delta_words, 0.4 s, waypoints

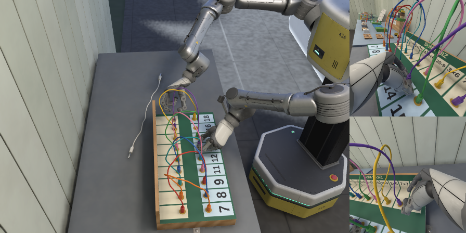R 2 946 979, 2 70 -71, -100 0 -3, 11, tips 17 32 122, 18 70 123, 7 47 80, -11 43 71. L 99 990 833, -67 72 14, 19 0 98, 1, tips 18 -39 122, 19 -63 123, 7 -49 68, -11 -46 60. Base. Camera 1056, 0 71 71, 100 0 0

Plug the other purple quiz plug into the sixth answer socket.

R left 1 down 1 tipaway 0 close 1t500501500i500499500m500500499r500500499 L left 2 down 20 tipaway 0 close 1t506463478i509535472m500500499r500500500 B500500500
